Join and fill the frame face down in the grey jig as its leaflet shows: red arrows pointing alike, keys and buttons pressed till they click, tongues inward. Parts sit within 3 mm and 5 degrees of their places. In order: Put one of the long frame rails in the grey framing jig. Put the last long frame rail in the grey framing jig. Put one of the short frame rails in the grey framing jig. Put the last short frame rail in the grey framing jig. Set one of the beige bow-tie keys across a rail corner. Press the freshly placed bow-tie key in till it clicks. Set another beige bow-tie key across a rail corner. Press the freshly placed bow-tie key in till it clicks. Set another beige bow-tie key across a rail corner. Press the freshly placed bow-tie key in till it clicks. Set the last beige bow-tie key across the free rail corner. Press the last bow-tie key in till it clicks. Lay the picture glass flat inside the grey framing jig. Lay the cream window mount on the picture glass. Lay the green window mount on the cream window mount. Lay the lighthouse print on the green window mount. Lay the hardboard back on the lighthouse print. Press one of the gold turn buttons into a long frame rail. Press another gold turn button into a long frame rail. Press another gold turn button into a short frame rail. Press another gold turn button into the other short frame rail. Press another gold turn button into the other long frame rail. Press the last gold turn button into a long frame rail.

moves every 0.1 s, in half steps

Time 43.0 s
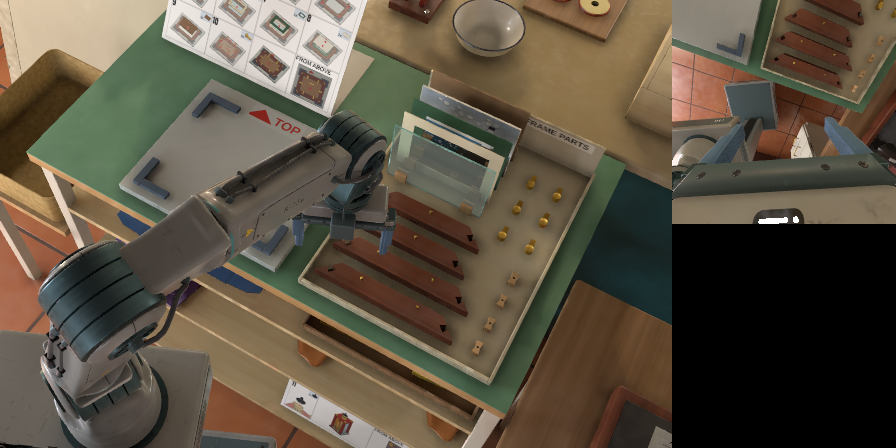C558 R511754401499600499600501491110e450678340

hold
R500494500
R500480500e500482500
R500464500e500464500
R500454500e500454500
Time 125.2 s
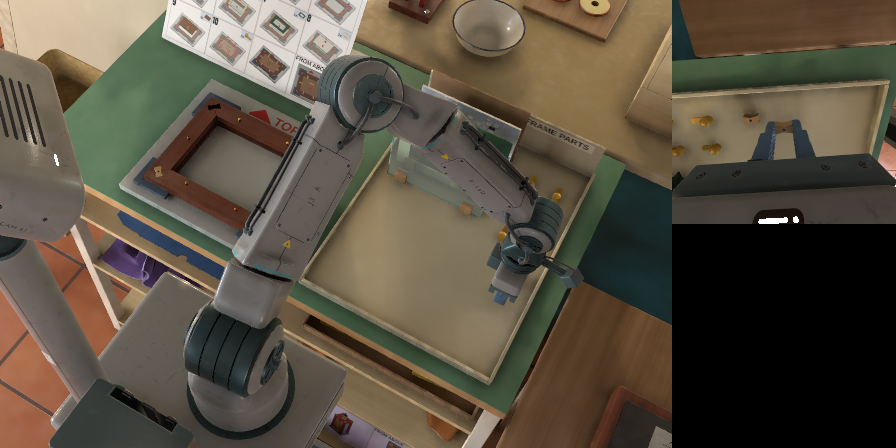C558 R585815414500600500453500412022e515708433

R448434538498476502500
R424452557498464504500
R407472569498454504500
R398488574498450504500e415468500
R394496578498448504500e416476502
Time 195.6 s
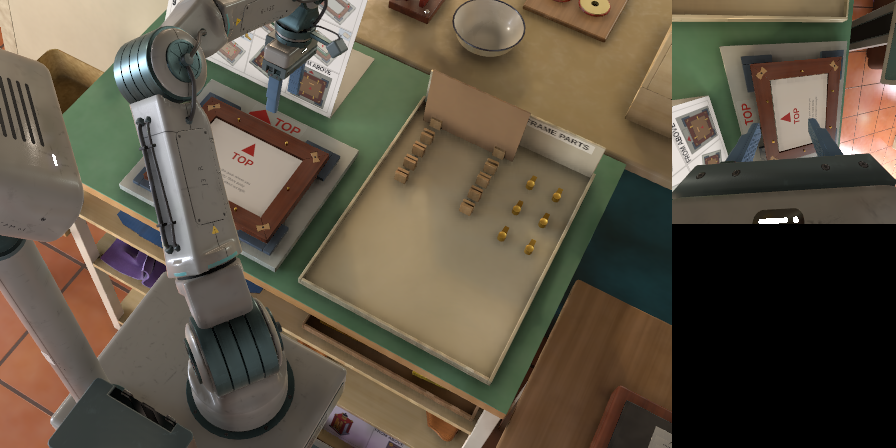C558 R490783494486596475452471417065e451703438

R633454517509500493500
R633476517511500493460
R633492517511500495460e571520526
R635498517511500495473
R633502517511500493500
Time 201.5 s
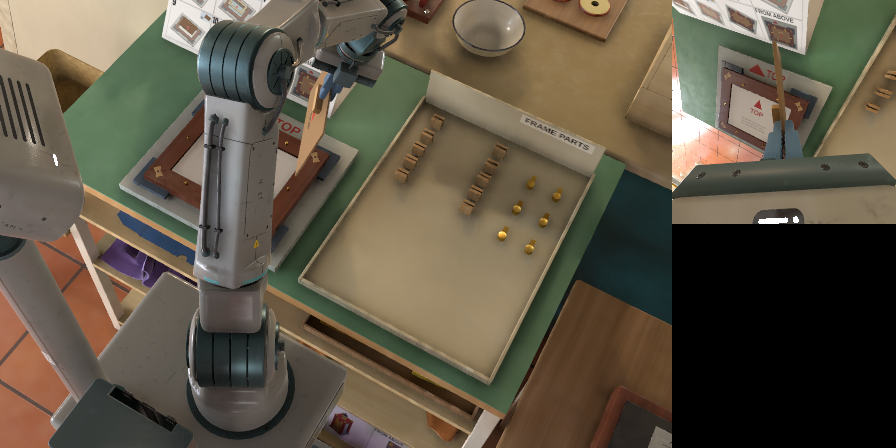C558 R504778490467594503594533496003e479684422

R396498470498418514500
R398496469496418515500
R400498469493418513500
R404500471493420511500e468512516
R410504472491426511500e464516518
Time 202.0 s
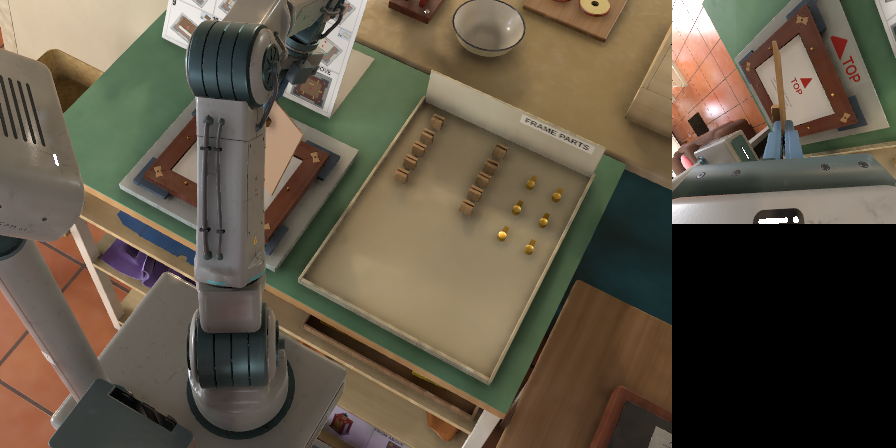C558 R478778483464590474569544557003e474685424

R427518478493440509500
R450532484494456505500
R473542489496476502500
R485542496498490502500
R496530498
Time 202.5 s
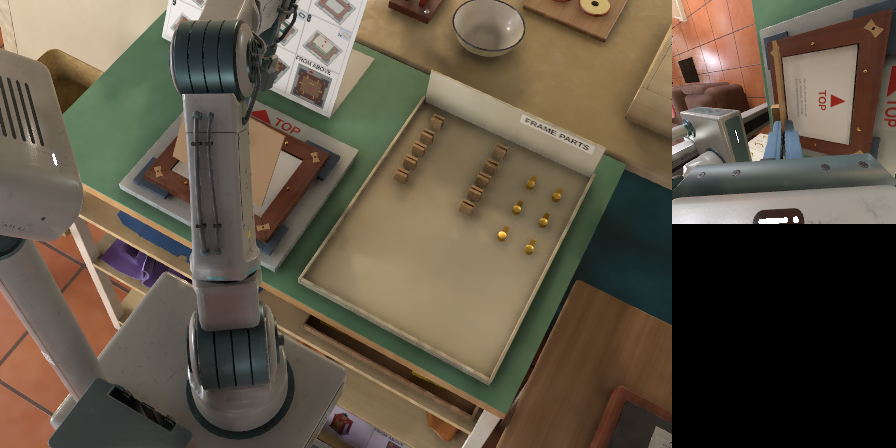C558 R466786479472586458544550575003e469689429

hold
R502502500500500500500
hold
hold
hold
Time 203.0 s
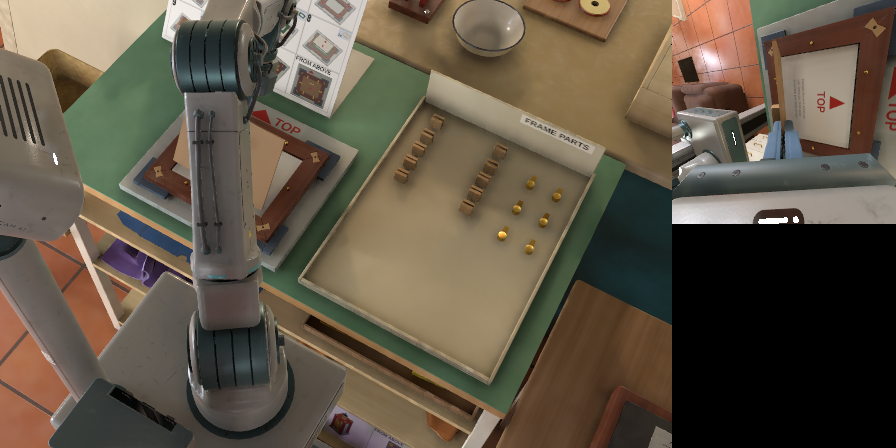C558 R466787479472586458544550575003e469690430

R498506500
R496512500
R496516500498498500500
R498514500
R504508498
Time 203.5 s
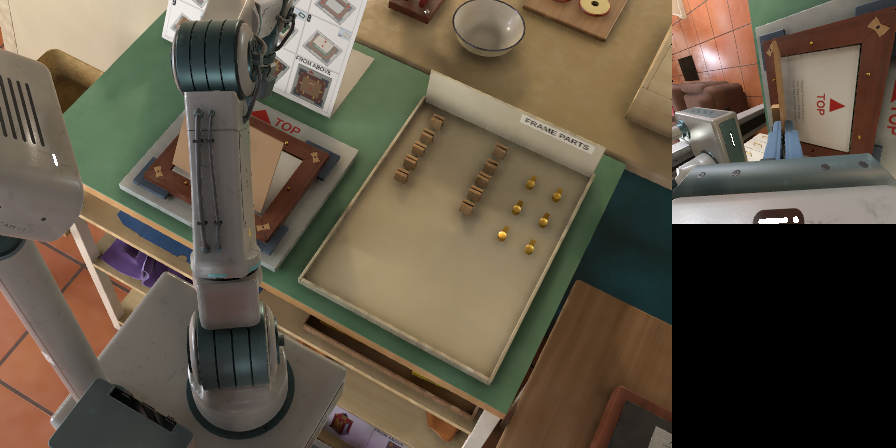C558 R465790479472586457543551575003e469692431

R507502495
R504500496500500498500
R496502498498498496500
R492504499
R492504499498498496500
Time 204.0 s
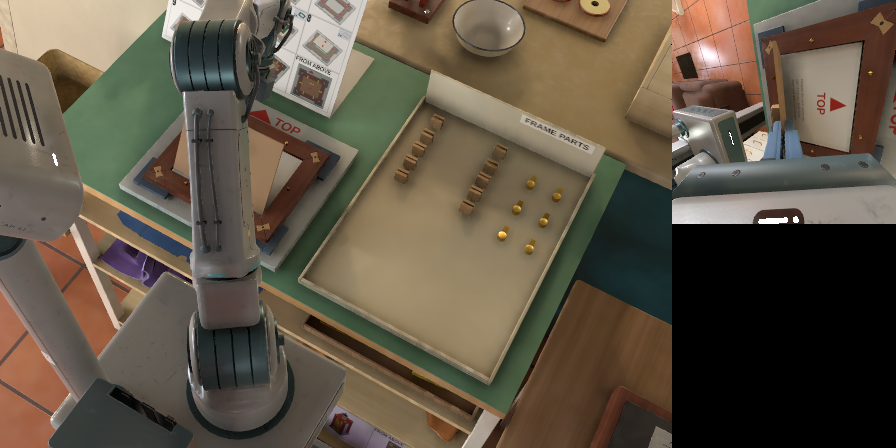C558 R465791478474586456543551575003e468692432

R495502494
R495500494
R497500494
hold
hold
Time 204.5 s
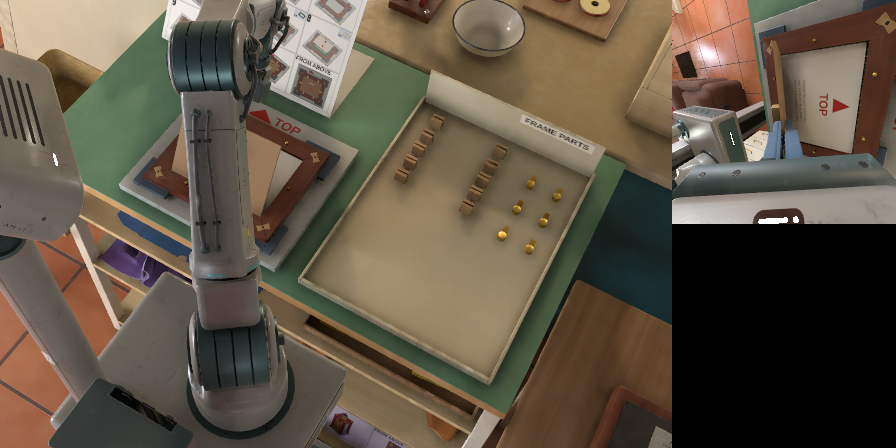C558 R464792478475586456543550575003e468692431

R500500500500500500540
R500500500500500500540
R500500500500500500540
R500500498500500500529
hold
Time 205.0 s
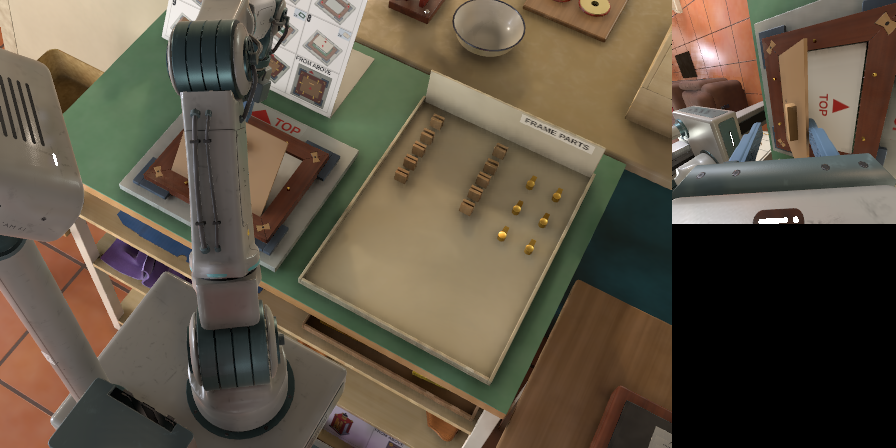C558 R464792478475586456543550575065e468692431

hold
R500500500
R500502502
R503504506
R508512513504500498500
R515520522506500495500
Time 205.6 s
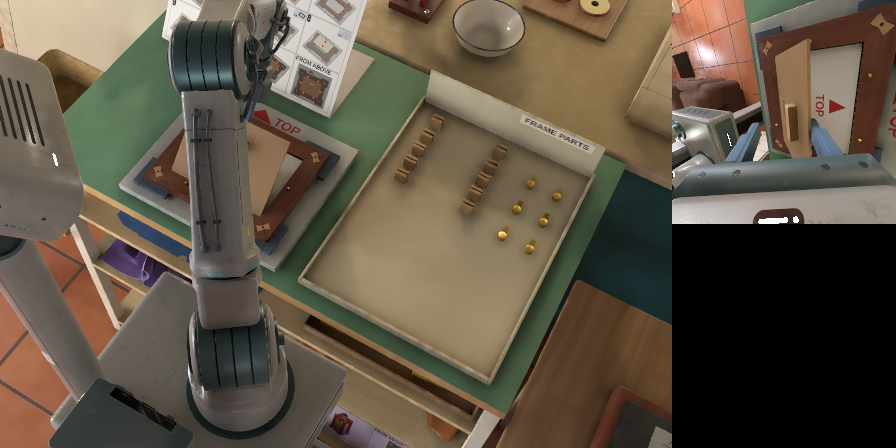C558 R465793479476587457544549575065e468692432

R517530528507500495500
R520538532507500495500
R518544530509500495500
R515546526509500495500e494524519
R513550523511500495500e492522517
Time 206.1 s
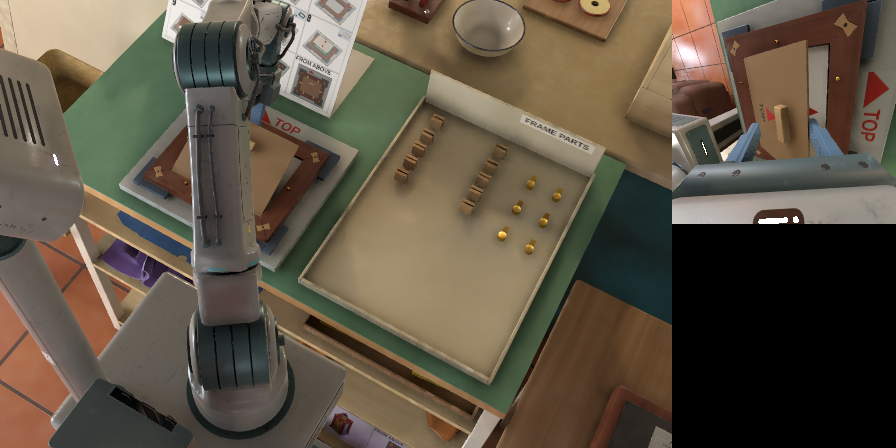C558 R469804487480591464546542579065e468698437

R510550519511500495500e494520515
R507546511510500497500e495516513
R505538507508500497500e497514510
R502526504
R500514502
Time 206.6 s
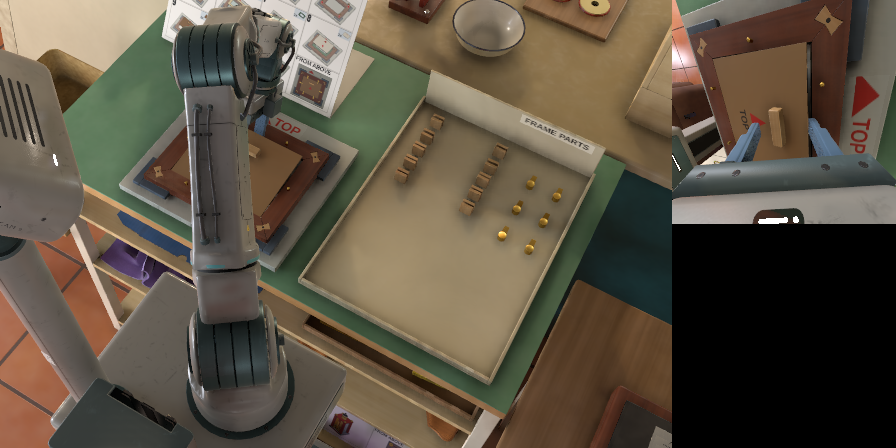C558 R471814489482594469547535581065e467703440

R502504504
R505500507
R505500509
R505500509
hold
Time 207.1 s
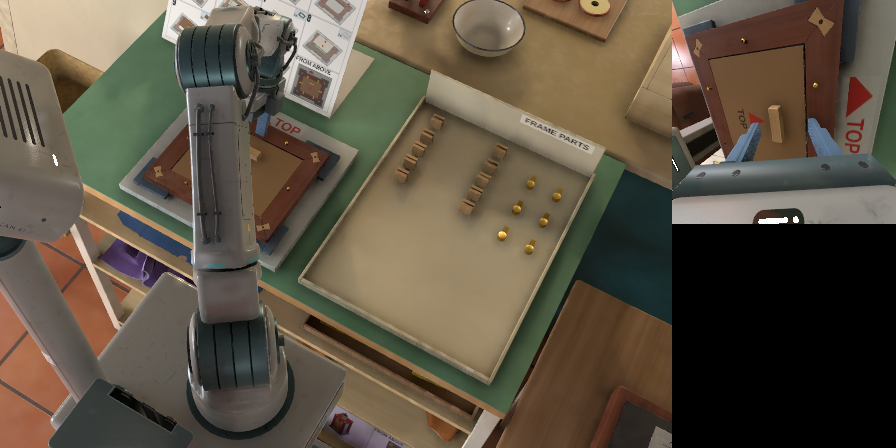C558 R472814491482594469547535581065e467704441

hold
hold
R500494500
R502484500
R511470495502504500500
R527460491502510498500
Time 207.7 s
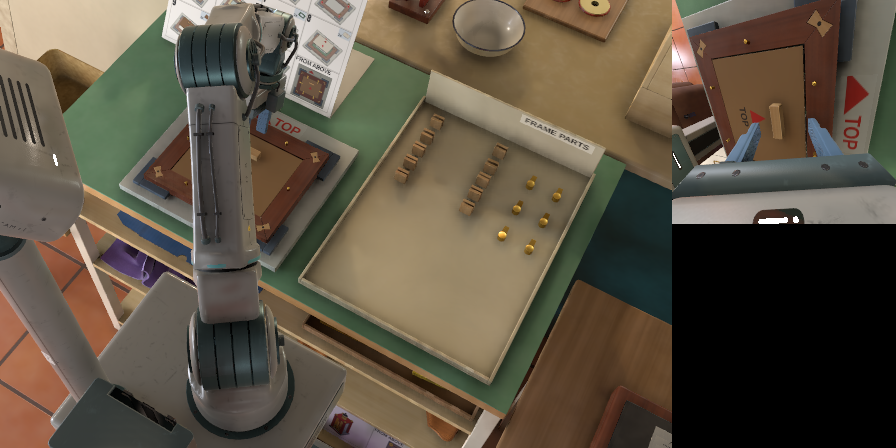C558 R472811491482594470547535581065e468702440

R552468482504520498500
R577484473506530495500
R603496464507540495500e537470476
R616498459507546493500
R622500458507548493500
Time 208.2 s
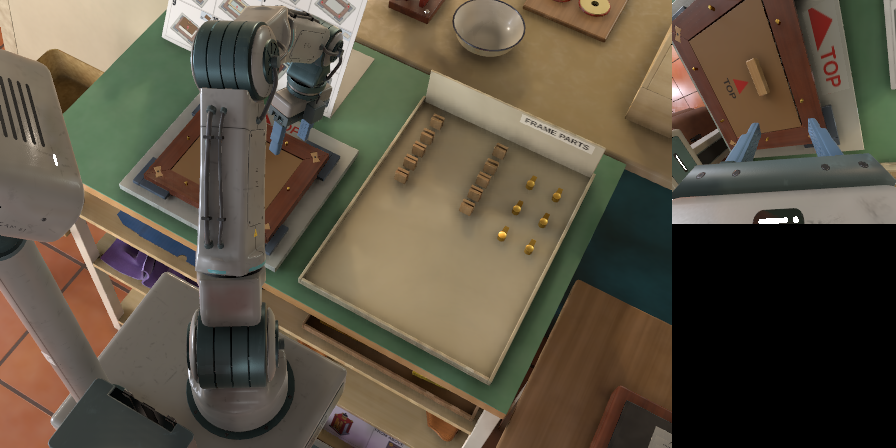C558 R493806483479596481570529566065e476694434

R624500458505548491500
R626500458505548489500
R624500456505548489461e541492487
R624500456505546489500e541496491
R626502456503546490500e544502495
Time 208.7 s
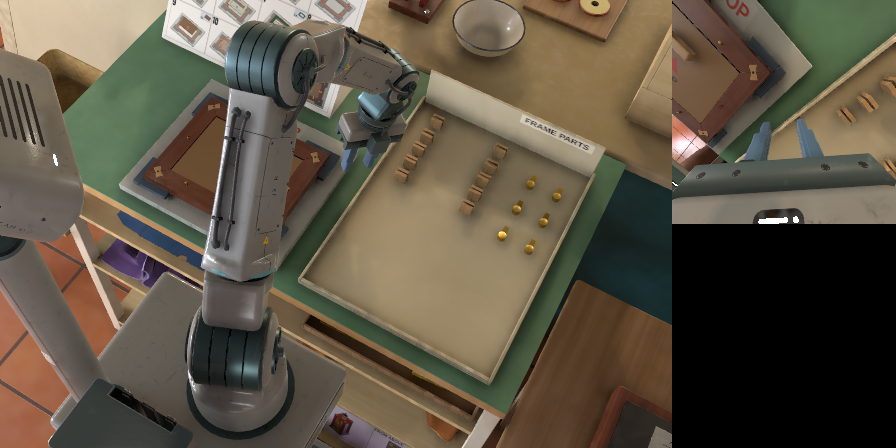C558 R524806472482598494593519532026e488691429

R626502456501548490500e546506497
R626500456501548490500e546510497
R626500456501548488500e548514499
R628500453501548488500e549520503
R626500454499548490500
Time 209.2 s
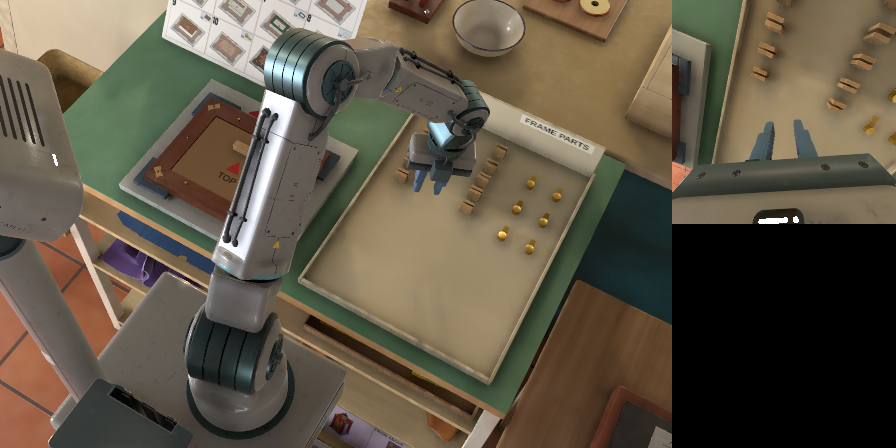C558 R556807460490599501599510490026e500694429

R626500454497546490500
R620502454497546490500
R612506457497542490500
R589522466497534492500e544542513
R564538477497524494500
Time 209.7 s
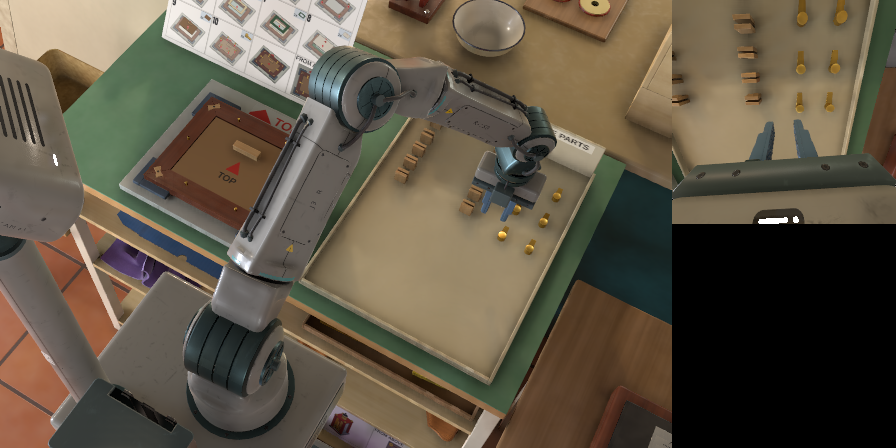C558 R585808449498600500589502454026e514703430

R533546488500514496500
R515540494
R504524498
R500512500
hold
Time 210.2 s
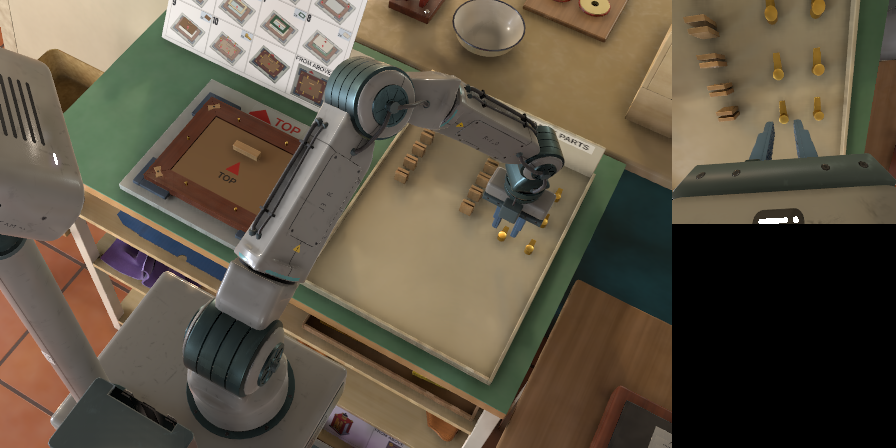C558 R590817447499600500586500448026e519708432

hold
hold
R500506500
R500514500500498498500
R500528500
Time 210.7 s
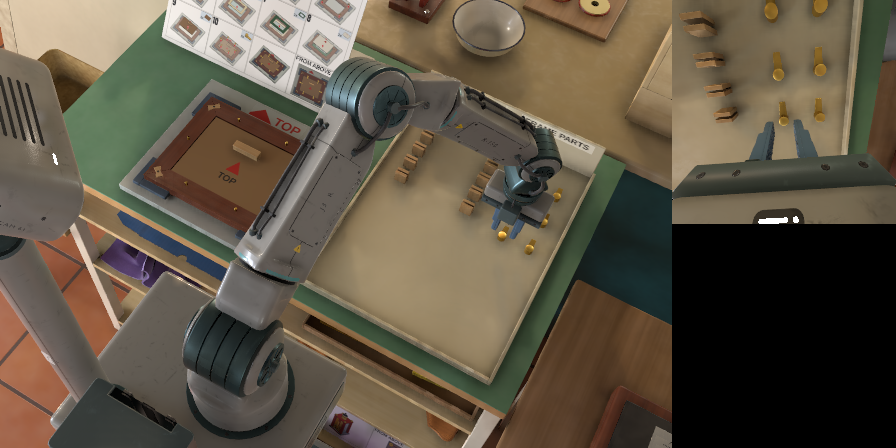C558 R590819447500600500586500449026e519709432

R500538500500498500500
R500534500500498500500
R500522500
R498510500
hold
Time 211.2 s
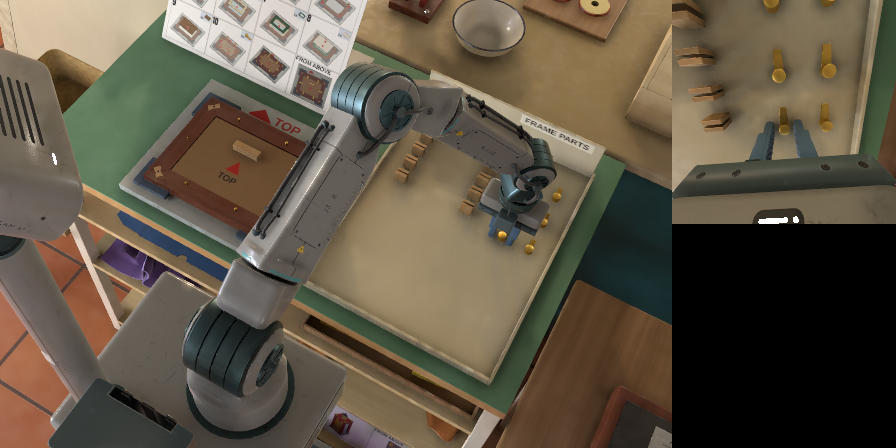C558 R590825447500600500587500450026e521712433

hold
R500498500500500500474
R500498500
hold
hold
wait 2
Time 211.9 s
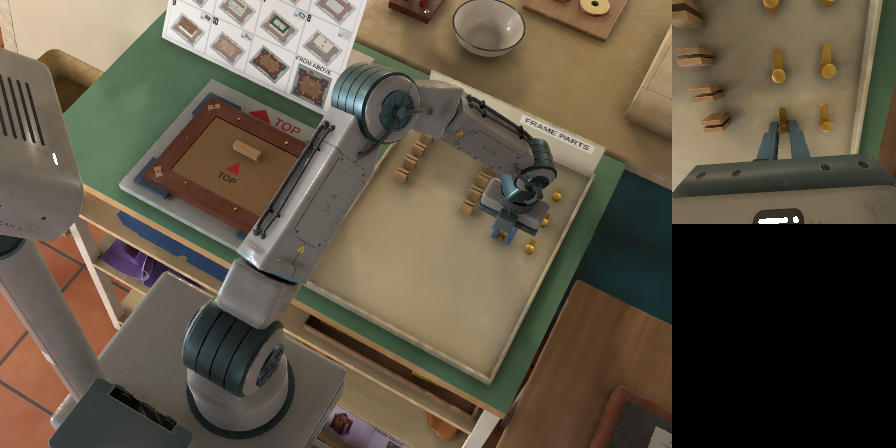C558 R590825447500600500587500450014e521712433

R500494500
R500486500
R496464500
R488444501e473468493
R466426504e453452491
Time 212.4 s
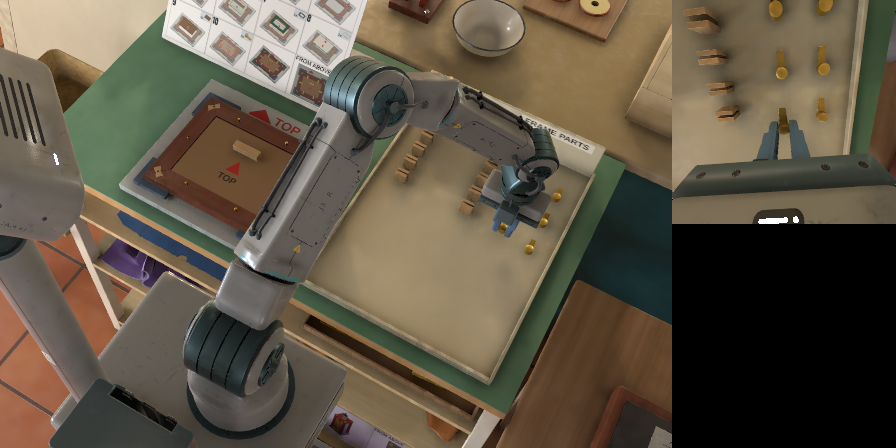C558 R588816447500600500587500450014e518708432

R443424509
R411436512
R389458515
R375480516
R371492517e410460490
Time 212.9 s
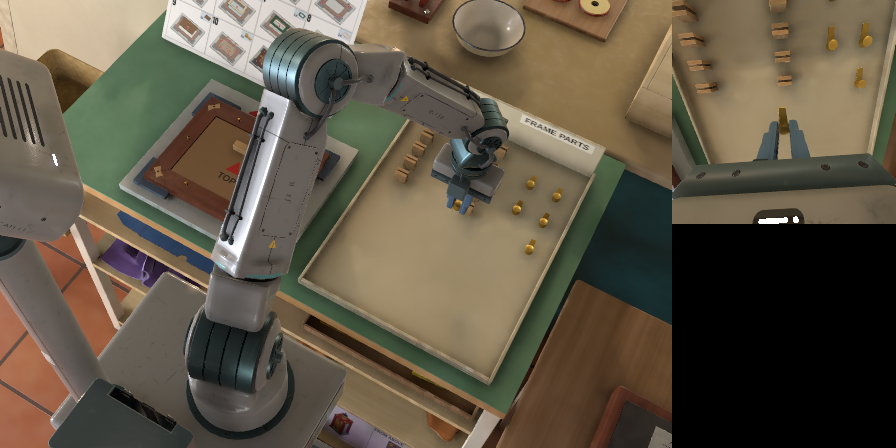C558 R563805451501600500587500450014e499693429

R369498517
R369500519
R369500517
R369500517
R369500517e419480477
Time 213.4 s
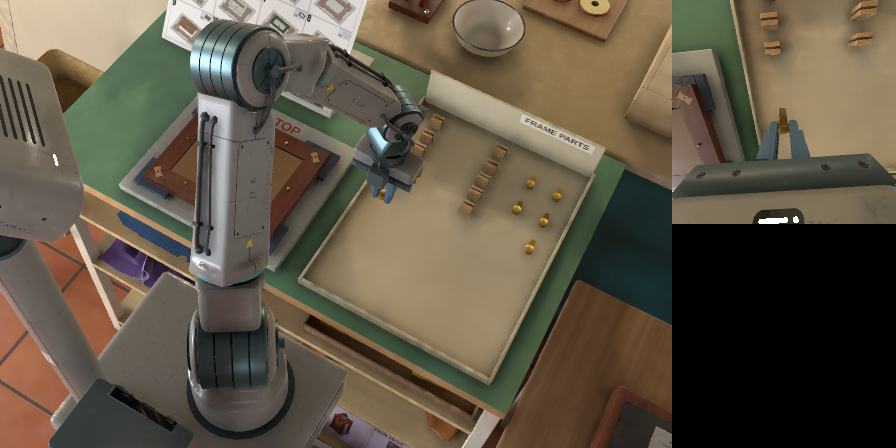C558 R529805456501600500587500450014e478684423

R369500517
R369500519
R369500517
R369500517
R369500517e428498472
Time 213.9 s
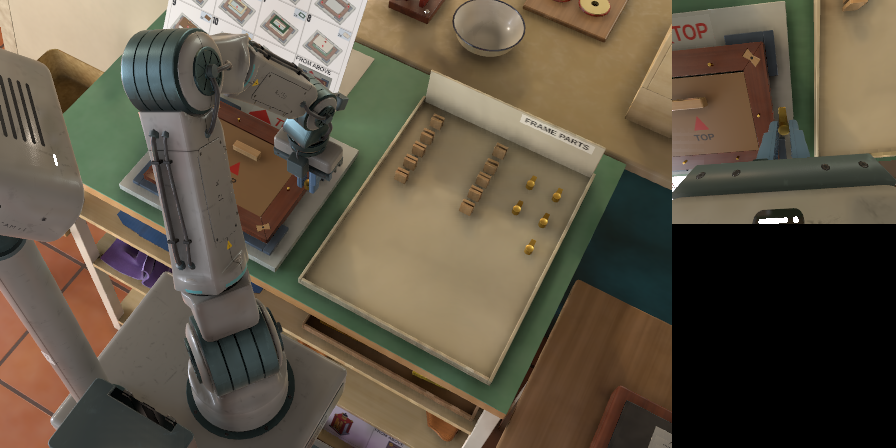C558 R496805461501600500587499450014e459681416

R369500519e428502472
R369500517e430504472
R367500517
R369500517
R373500516
